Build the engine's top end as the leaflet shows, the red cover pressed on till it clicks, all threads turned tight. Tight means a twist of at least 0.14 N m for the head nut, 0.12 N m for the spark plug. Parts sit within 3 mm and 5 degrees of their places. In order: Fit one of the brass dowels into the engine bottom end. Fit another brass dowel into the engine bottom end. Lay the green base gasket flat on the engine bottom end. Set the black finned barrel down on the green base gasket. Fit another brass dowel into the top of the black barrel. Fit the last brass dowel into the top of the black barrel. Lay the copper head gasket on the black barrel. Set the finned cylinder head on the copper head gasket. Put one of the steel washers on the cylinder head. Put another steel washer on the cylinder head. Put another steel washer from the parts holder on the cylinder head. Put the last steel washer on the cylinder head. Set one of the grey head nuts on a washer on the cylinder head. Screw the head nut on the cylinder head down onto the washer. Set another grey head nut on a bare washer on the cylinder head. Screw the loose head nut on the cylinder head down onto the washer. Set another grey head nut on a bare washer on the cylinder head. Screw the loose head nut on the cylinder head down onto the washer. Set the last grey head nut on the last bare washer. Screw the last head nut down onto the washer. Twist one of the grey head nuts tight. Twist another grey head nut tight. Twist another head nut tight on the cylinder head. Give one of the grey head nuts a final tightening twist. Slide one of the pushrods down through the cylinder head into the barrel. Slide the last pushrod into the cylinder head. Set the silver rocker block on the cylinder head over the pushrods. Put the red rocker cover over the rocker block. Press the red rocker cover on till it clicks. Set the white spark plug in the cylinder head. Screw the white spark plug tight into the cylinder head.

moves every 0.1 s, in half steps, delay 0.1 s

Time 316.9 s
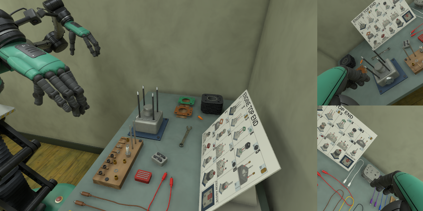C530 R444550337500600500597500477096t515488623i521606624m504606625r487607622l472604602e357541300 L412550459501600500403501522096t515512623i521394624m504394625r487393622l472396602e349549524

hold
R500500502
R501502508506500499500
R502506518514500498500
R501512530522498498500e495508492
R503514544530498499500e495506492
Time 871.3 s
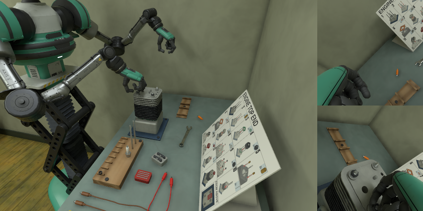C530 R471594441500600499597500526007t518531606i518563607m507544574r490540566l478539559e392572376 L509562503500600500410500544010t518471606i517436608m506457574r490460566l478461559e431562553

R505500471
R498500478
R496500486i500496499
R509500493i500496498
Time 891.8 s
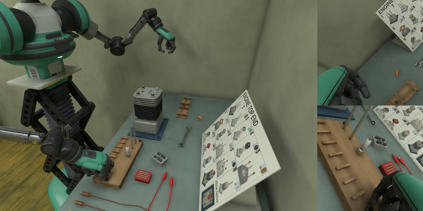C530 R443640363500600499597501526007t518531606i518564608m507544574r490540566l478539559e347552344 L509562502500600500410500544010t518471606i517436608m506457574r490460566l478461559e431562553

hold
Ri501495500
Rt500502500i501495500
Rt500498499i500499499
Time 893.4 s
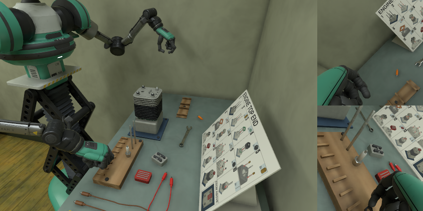C530 R445631368500600499596500527002t518534606i519558608m507544565r490541558l479541553e347550343 L509562502500600500410500544010t518471606i517436608m506457574r490460566l478461559e431562553

R534422575500494500500m500500499r499502499
R535424581500494500500
R537428582
R538432586500496500500
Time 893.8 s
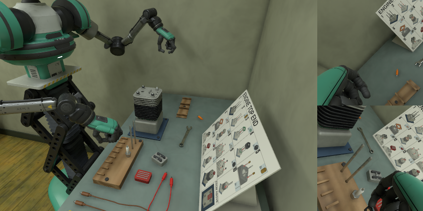C530 R452615383500600499595501531002t518534606i519558608m507545564r490542557l478541552e352553344 L509562502500600500410500544010t518471606i517436608m506457574r490460566l478461559e431562553

R540436588502496500500
R540440590502496500500
R542444590500496500500
R544446592500496500500
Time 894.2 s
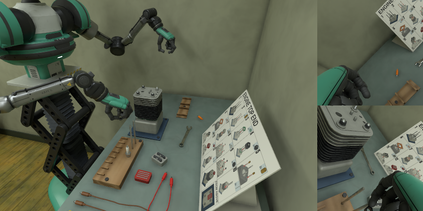C530 R461602402500600500594500533002t518534606i519558608m507544564r490543557l478541552e364561349 L509562502500600500410500544010t518471606i517436608m506457574r490460566l478461559e431562553

R549450593500496500500
R552456593500496500500
R556462592500496498500
R562470590500496498500
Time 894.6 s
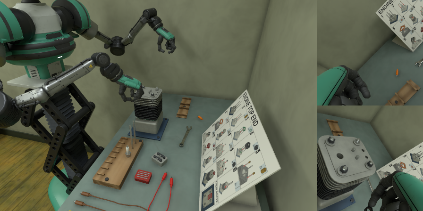C530 R472592421499600499593501536002t518534606i519558608m507544564r490543557l478541552e383566360 L509562502500600500410500544010t518471606i517436608m506457574r490460566l478461559e431562553

R568480589500494500500
R572488587500494500500
R571494581500494498500
R564496571500496498500
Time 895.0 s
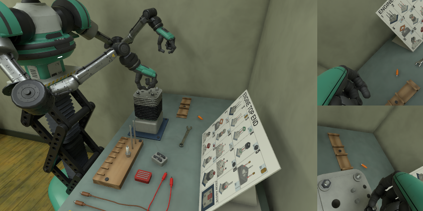C530 R486589439499600499592501539002t518534606i519558608m507544564r490543557l478541552e401565376 L509562502500600500410500544010t518471606i517436608m506457574r490460566l478461559e431562553

R550500555
R534506536502498498500
R520510518
hold
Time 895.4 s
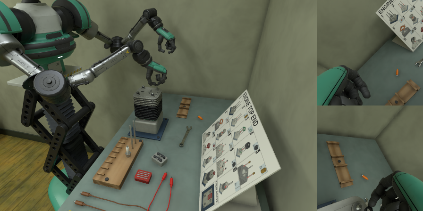C530 R496589449500600499591501541002t518534606i519558608m507544564r490543557l478541552e411562388 L509562502500600500410500544010t518471606i517436608m506457574r490460566l478461559e431562553

hold
R500500498500500500500
R500500500
hold
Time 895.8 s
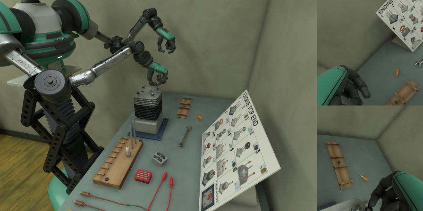C530 R497590449500600499591501542002t518534606i519558608m507544564r490543557l478541552e411562389 L509562502500600500410500544010t518471606i517436608m506457574r490460566l478461559e431562553

R498500500502500500500
R498500502506500503500
R498500502511500505500
R496500504511500505500e499500494
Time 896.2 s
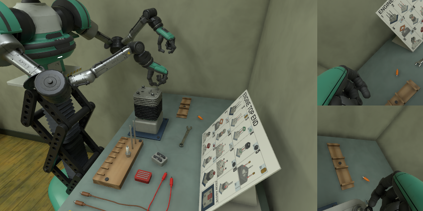C530 R497590450498600502591501542002t518534606i519558608m507544564r490543557l478541552e411562389 L509562502500600500410500544010t518471606i517436608m506457574r490460566l478461559e431562553

R496500502511500505500
R498500502511500505500
R498500502511500505500t501503499
R496500504511500505500
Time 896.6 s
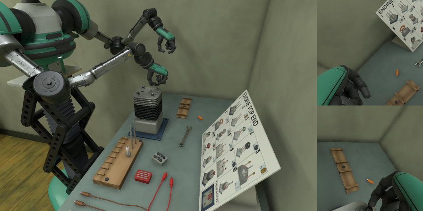C530 R496590451495599510591500542002t518534606i519558608m507544564r490543557l478541552e410562388 L509562502500600500410500544010t518471606i517436608m506457574r490460566l478461559e431562553

R496502504510500503500
R498506504508500503500
R498506502
R498504500502500502500
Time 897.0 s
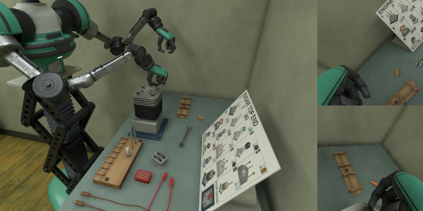C530 R496591452493598516591500542002t518534606i519557608m507544564r490543557l478541552e410563388 L509562502500600500410500544010t518471606i517436608m506457574r490460566l478461559e431562553

R500502500
R502502500
R502502500
hold
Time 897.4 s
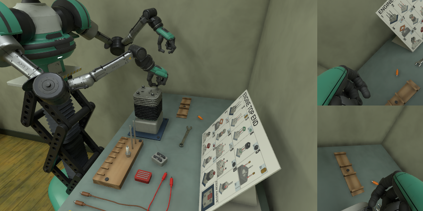C530 R496591452492598517591500542002t518534606i519557608m507544564r490543557l478541552e409564388 L509562502500600500410500544010t518471606i517436608m506457574r490460566l478461559e431562553

R500502500
R500502500
R500504500
hold
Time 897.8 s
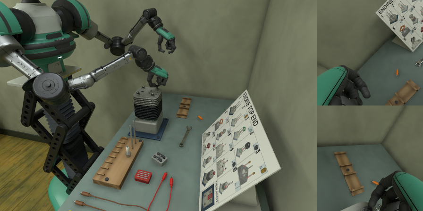C530 R496592452492598517591500542002t518534606i519557608m507544564r490543557l478541552e409564388 L509562502500600500410500544010t518471606i517436608m506457574r490460566l478461559e431562553

R500502500
R500502500
hold
R500502500
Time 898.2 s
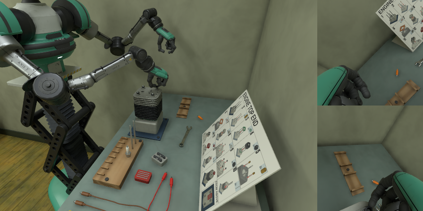C530 R496593452492598517591500542002t518534606i519557608m507544564r490543557l478541552e409564388 L509562502500600500410500544010t518471606i517436608m506457574r490460566l478461559e431562553

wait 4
Rt500502499i500498499
Rt500501500i500499500
Rt500499500i500501500
Rt500498500i500502500
Rt500497500i500503500
Ri500504500m500499504r500500502l500499502
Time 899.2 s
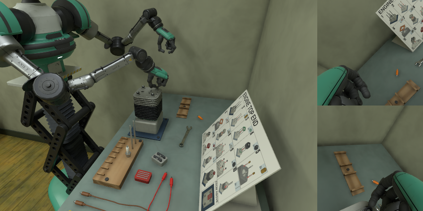C530 R496593452492598517591500542003t518533607i519558608m507544564r490543557l478541552e409564388 L509562502500600500410500544010t518471606i517436608m506457574r490460566l478461559e431562553

Rt499499500i499503500m500500506l500499504
Rm500499507r501497504l500499503
R500498500498508500500m499500506r500498504
R498500500496520498500i500501500r500499503l501500502
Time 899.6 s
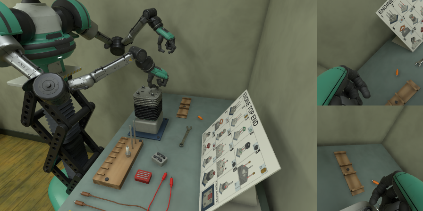C530 R496593452492598517591500542007t518531607i518562608m507544570r490542560l478540555e409564388 L509562502500600500410500544010t518471606i517436608m506457574r490460566l478461559e431562553

R498500500492530499500r500500502
R498502498490534499500m500500501r500500502
R498500500490534499500m500500501r500500502l500500502
R496502502492534501500r500500502
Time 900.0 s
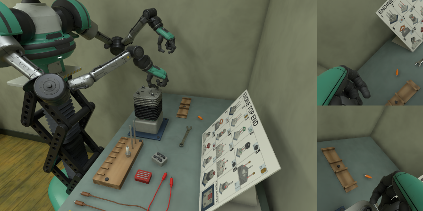C530 R496593452496599513597501524007t517531607i518563608m506543573r490540563l479540557e409565390 L509562502500600500410500544010t518471606i517436608m506457574r490460566l478461559e431562553

R498500502492534501500r500500502l500500502
R498502500490534499500
R498500500490534499500
R498500500490534499500
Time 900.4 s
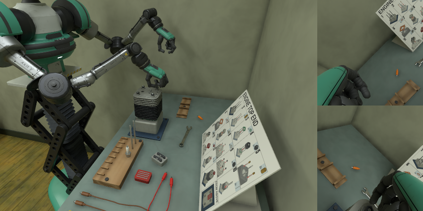C530 R496593452498600507600502499007t517531607i518563608m506543574r490540566l478539559e410566394 L509562502500600500410500544010t518471606i517436608m506457574r490460566l478461559e431562553

R498500502490534499500
R498502500490534499500
R500502504494526501500e513488525
R503502512496512500500
